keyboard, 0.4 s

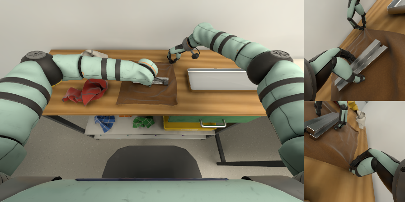R 117 488 510, -3 100 1, -95 -3 32, 0, tips 13 36 103, 17 47 106, 3 44 104. L -8 488 381, 0 100 3, -4 3 -100, 50, tips 12 -8 104, 18 -70 105, 4 -71 105. Base. Head 0 55. Camera 1355, 0 88 47, 100 0 0

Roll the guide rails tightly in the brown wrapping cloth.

L> f1 x7 thumb 1 -7 0 index 0 4 0 middle 0 2 0
